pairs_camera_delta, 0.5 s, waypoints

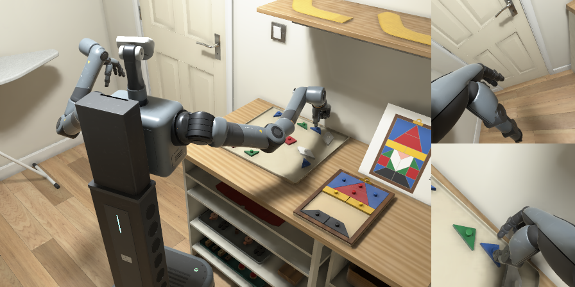R 480 -102 1974, 3 82 57, 58 -48 66, 14, tips 17 25 124, 25 68 125, 6 44 75, -13 40 67. L -483 -307 2009, 3 82 57, -42 53 -74, 96, tips 17 13 122, 29 -106 123, 6 -107 125, -18 -107 121. Base. Camera 1105, -3 -82 -57

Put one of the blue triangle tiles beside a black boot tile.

R: position x=+1 y=+8 z=-2 grip=-1 thumb thumb_x=+0 thumb_y=+2 thumb_z=+0 index index_x=+0 index_y=-2 index_z=+0 middle middle_x=+0 middle_y=+0 middle_z=-1 ring ring_x=+0 ring_y=+0 ring_z=-1 | L: position x=+0 y=+0 z=+0 | base forward=+0 left=+0 turn_left=+0.0
